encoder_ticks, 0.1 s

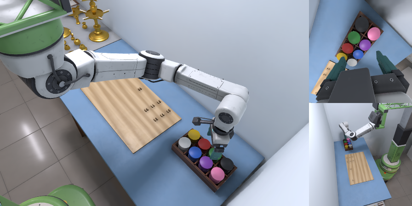R joints -7 62 82 85 -62 -95 -31, 719 -320 193, 0 0 -100, -69 -73 0, 94. Torso joints 553. Base. Camera 279 -462 935, 42 47 -78, 77 -64 3
1963,2758,2983,3020,1343,969,1691,94,553,0,0,2048

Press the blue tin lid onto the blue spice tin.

1965,2760,2981,3018,1343,968,1691,94,553,0,0,2048
